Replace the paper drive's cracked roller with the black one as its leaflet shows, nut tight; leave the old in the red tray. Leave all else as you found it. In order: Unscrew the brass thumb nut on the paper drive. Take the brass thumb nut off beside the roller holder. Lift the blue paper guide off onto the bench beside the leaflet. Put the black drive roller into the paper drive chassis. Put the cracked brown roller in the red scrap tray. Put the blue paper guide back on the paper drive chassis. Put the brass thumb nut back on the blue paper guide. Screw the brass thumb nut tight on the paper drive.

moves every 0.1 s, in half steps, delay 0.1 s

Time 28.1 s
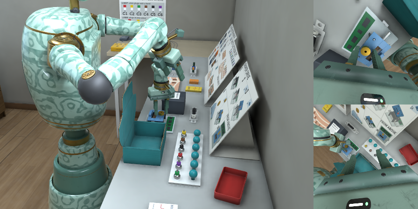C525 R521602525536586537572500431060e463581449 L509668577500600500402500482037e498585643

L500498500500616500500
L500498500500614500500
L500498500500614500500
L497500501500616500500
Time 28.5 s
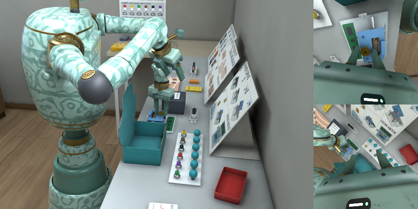C525 R521602525536586538572500431060e463581449 L509668577500600500427500568037e499579640

L498500499500616500500
L498500499500608500500
L500498500501568498500
L499498502500528500500
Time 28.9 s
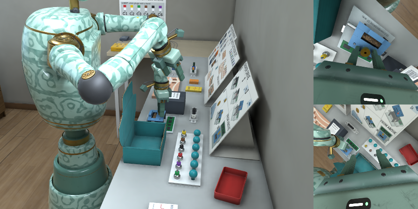C525 R521602525536586538572500431060e463581449 L509668577500600500497500600037e499576638

hold
hold
L500500500500496500463
L500500500500490500500
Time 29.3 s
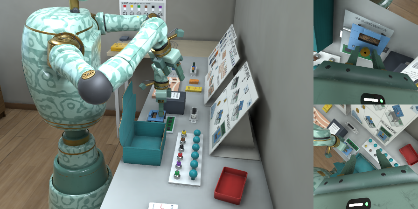C525 R521602525536586538572500431060e463581449 L509668578500600500502500600037e499576639

L500498500500462500500
L499498504500432500500
L499498504500406500500
L499498504500392500500
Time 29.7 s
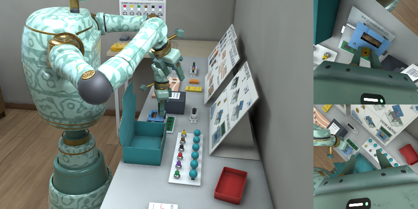C525 R521602525536586538572500431060e463581449 L509668577500600500477500597025e499577639

L499498504500384500500
L499498504500384500500e499526515
L499498504500384500500
L499498504499382502500
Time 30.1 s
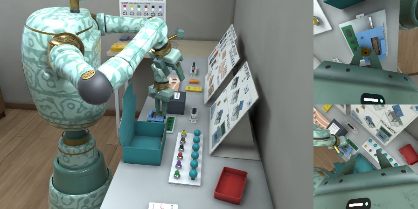C525 R521602524536585538572500431060e463581449 L509668577500600500414500552025e499581641

L498498506499382502500
L498498506500382500500
L498498506500382500500
L498498506499382502500
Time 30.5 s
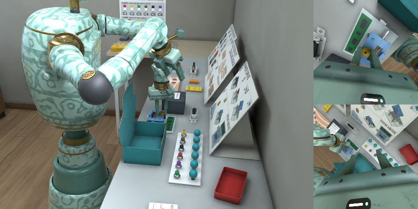C525 R521602524536585538572500431060e463581449 L510668577500600500404500472025e498586643

L498498506499384502500
L498498506499384502500
L498498506499384502500
L498498506499384502500
